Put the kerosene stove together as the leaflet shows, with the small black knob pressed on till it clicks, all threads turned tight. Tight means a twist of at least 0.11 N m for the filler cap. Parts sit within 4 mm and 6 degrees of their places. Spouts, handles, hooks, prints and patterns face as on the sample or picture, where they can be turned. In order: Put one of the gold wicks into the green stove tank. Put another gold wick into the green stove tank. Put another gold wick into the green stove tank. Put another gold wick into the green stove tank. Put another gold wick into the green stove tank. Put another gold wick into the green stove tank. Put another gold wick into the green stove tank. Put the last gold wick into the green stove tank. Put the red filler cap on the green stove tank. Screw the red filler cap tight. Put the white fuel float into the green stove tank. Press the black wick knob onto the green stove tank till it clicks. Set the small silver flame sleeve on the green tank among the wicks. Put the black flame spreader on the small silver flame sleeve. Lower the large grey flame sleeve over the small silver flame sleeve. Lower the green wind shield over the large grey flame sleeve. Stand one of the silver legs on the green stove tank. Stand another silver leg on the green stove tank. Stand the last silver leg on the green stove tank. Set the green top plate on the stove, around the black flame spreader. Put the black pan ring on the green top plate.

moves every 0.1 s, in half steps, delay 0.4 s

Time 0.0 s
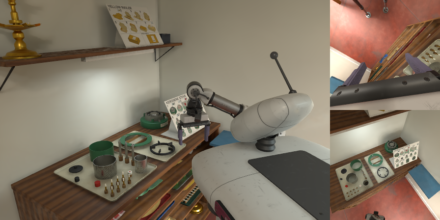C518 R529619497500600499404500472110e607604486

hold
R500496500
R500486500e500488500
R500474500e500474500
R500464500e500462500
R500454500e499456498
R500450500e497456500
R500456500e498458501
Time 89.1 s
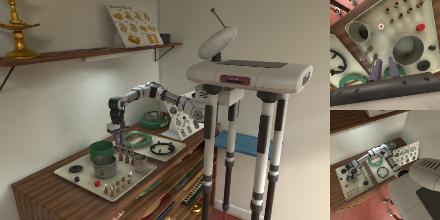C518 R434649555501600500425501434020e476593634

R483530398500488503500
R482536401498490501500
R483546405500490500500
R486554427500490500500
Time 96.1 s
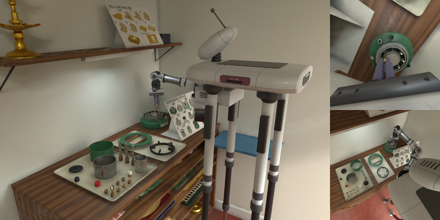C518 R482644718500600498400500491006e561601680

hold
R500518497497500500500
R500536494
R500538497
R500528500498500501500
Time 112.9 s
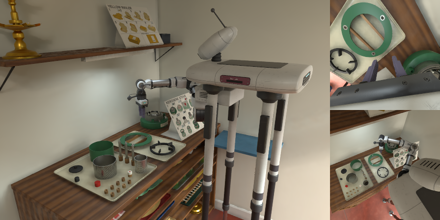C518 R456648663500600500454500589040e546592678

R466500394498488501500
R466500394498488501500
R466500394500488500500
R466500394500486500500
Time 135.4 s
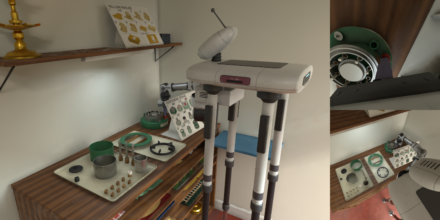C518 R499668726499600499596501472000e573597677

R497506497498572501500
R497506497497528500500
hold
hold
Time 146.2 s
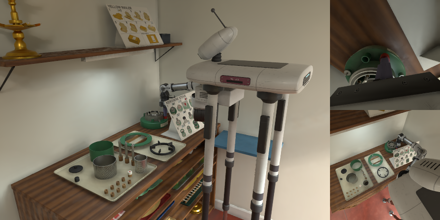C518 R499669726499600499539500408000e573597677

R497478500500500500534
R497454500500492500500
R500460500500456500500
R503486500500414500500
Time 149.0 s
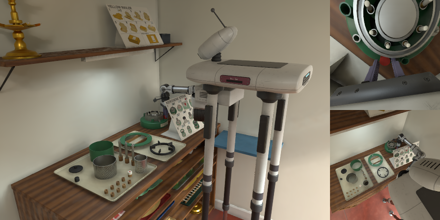C518 R499671726500600499466501594034e575609678

hold
hold
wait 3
R500500500500504500500
R502500499500530500500
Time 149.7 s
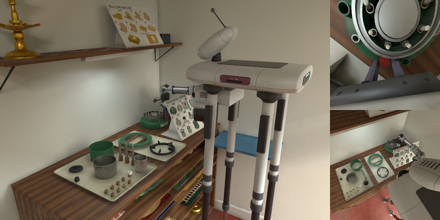C518 R499672726500600499466501594029e575609678

R500500497500558500500
R500500497500572500500
R500500497500574500500
R500500497500574500500
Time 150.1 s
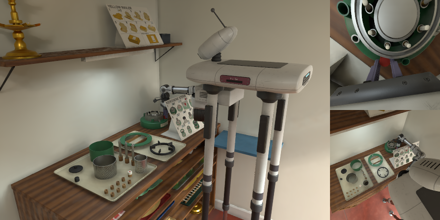C518 R499672726500600499469501595028e575609678

R502500496500570500500
R500500497500544500500
R500500497500518500500
hold
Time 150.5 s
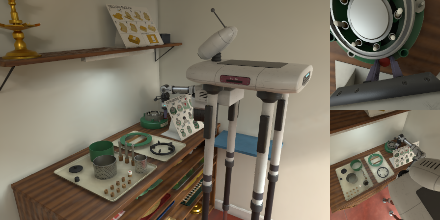C518 R499672726499600499520501598029e575608678

hold
R502500499500500500510
hold
hold
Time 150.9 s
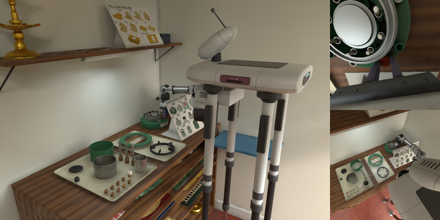C518 R499672725499600500545501589028e576607678

hold
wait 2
R498496501
R497478500500498500500
R495458494500496500500
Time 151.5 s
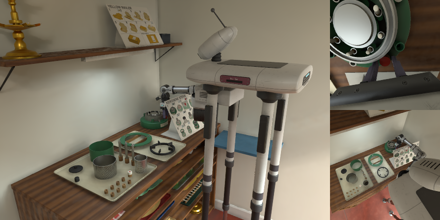C518 R500672725499600500545501589038e576607678

R485448473500490500500
R469450450500484500500
R456460429500484500500
R452472415499486498500
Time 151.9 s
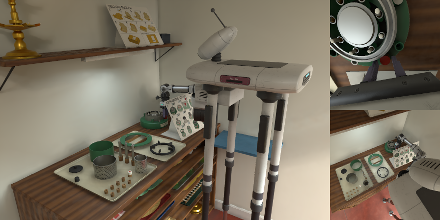C518 R499668725499600500545501590038e576606678

R452480406499488498500
R455488404498490501500
R457492402498492501500
R461494401500492500500
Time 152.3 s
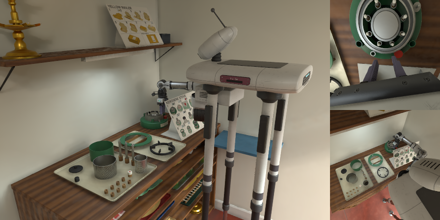C518 R492659713499600500535500594038e575601677

R467496399500492500500
R471498398498492501500
R476498396497494500500
R478500397499494498500e469496504
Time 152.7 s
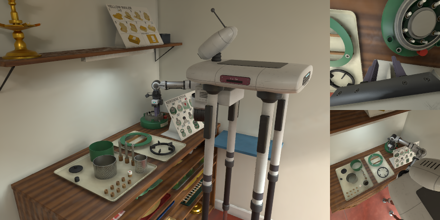C518 R482656692499600500528500596038e571597677

R481502394500494500500
R489502393498494501500
R494500393498494501500
R494502393499494498500
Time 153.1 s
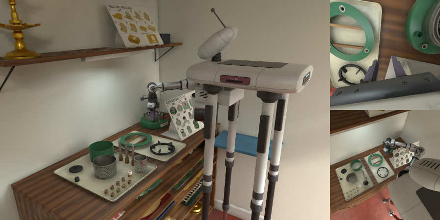C518 R476655670500600500523500597038e566594678

R494502393499494498500
R497502394500492500500
R500502394498492501500
R499500392498494501500
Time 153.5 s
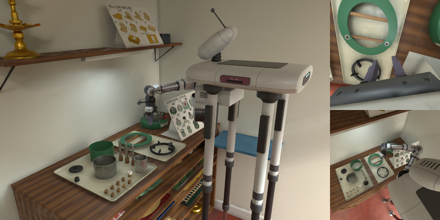C518 R473656647499600500518500598038e559593678

R499500392499492498500
R497500394499492498500
R497500394498492501500e406510478
R496500392498490501500e395530475
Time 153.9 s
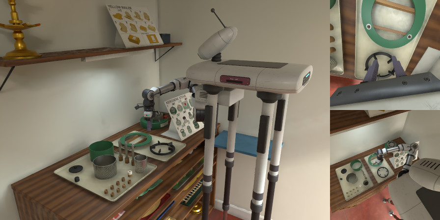C518 R472656623499600500513500599038e546589677

R491500393500488500500e392516462
R486496396500488500500e397490444
R480494395500486500500e401486435
R477494395499486498500
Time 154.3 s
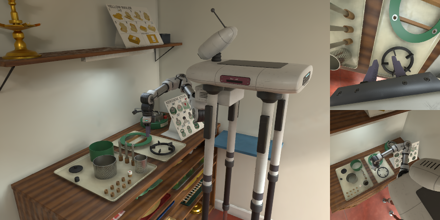C518 R471656600499600500507500600038e527587673

R471496398497484500500
R465496400498482501500
R461500401500482500500
R458508404500484500500
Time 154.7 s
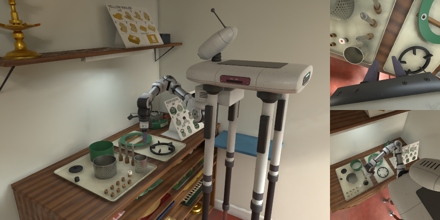C518 R467655577500600500497500600038e504587662

R453524411498486501500
R454540420498490501500
R463560439498498501500
R474574461498504501500
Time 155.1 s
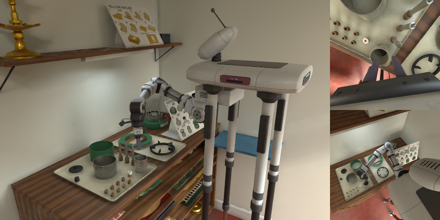C518 R459655555501600500484500599038e485587643

R485568483498506501500
R493550495498506501500
R499526498
hold
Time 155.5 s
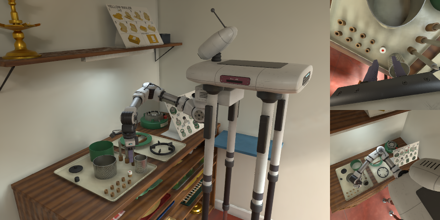C518 R451665540501600500479500598038e473592627

hold
hold
R500518503
R501534504502500499500
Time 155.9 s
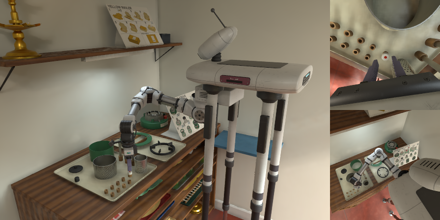C518 R449674538500600499483501598038e470597624

R501538502
R500532500
R500518500
R500506500
hold
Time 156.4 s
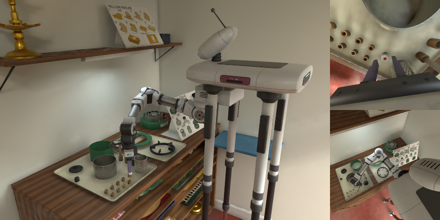C518 R449678539500600500483500598038e470599624

hold
R500500500500500500462
hold
hold
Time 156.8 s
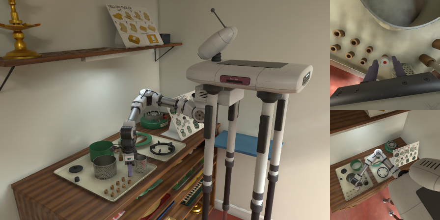C518 R449682539501600500483500598038e469601623

hold
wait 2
R500496500
R500476500
R500450503
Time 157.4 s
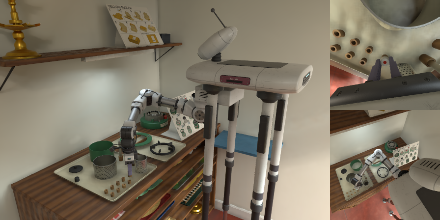C518 R449682539501600500483500599023e469601623

R502426509
R506410513500498500500
R512404529500500500500e528456534
R518408548500506500500e539458554
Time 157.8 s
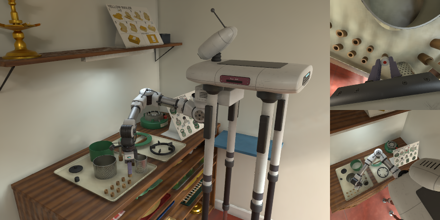C518 R449679539501600500483500598022e469600623

R525424571500512500500e548468567
R531442584502516499500e549500580
R533462596500520497500e557514589
R534478603500522497500e571506590
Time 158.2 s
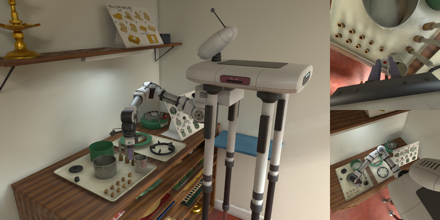C518 R451659544500600499483501599022e474591628

R534490606500522500500e582500588
R533498607500524500500e589506584
R530504607502524499500
R528506608502524499500
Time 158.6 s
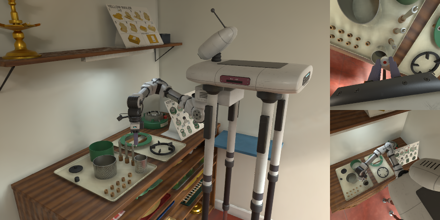C518 R458648562500600499496501600022e485589645

R526508608502522499500
R523508608500522500500
R518508609500522500500
R514506610502522499500
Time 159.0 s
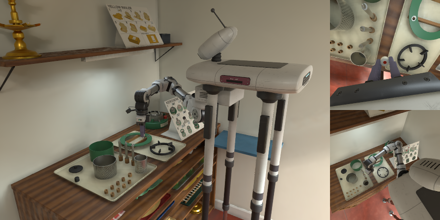C518 R466648585500600499513501599022e505590663

R510504611502522499500e596502522
R507502611500522500500
R501500611500520500500
R498500610502520499500
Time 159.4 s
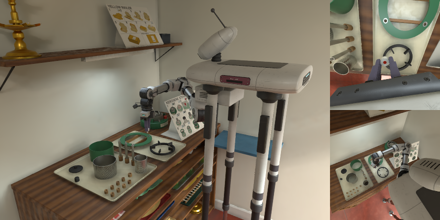C518 R471649609500600499530501595022e528593675

R498498610502520499500
R498496610501520502500
R501494611501520502500
R504494611502522499500
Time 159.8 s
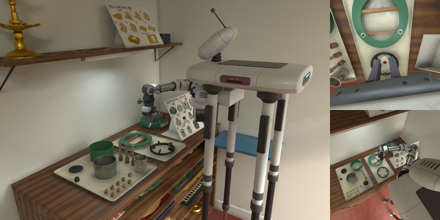C518 R472649633500600499544501590022e548595679

R510496611502522499500
R514498610500522500500
R521500609501524502500e528512499
R527502607503526500500e528512499
